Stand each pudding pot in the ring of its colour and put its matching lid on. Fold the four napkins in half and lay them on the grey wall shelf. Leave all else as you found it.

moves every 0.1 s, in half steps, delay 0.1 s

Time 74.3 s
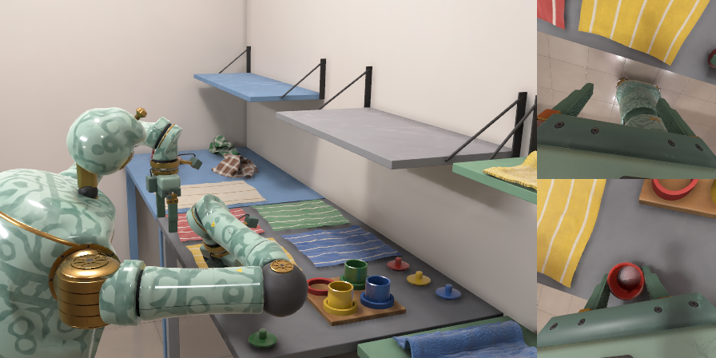C515 R488649569530589533575500433053e507610489 L438625610500600500539500408110e395581665

R500494498500500498500
R500488498
R498478500
R500470500
R506466501
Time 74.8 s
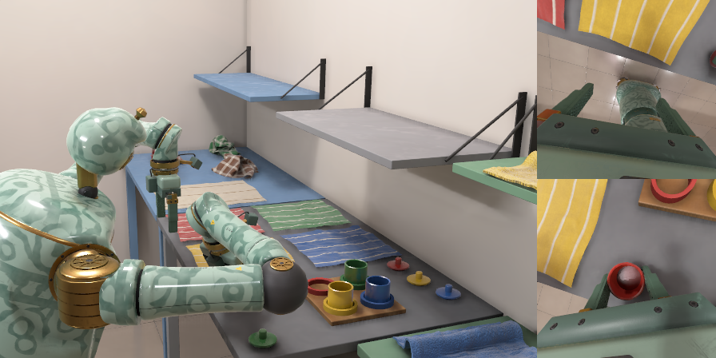C515 R488647569530589534575500433053e507608489 L438625610500600500539500408110e395581665

R514466501
R530472505
R545482509
R559490512
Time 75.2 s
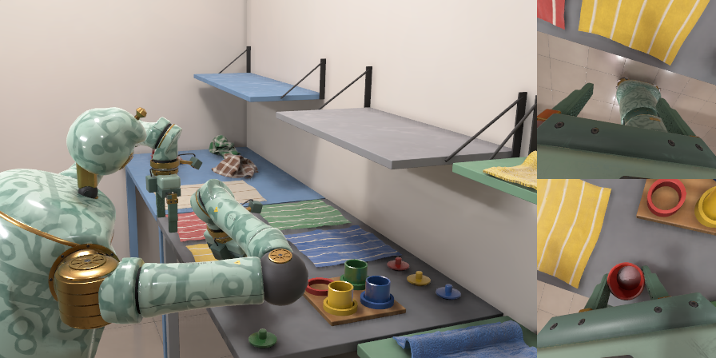C515 R492640570530589533575499433053e507604488 L438625610500600500539500408110e395581665

R567494514
R569496514502500499500
R571496514
R569496514
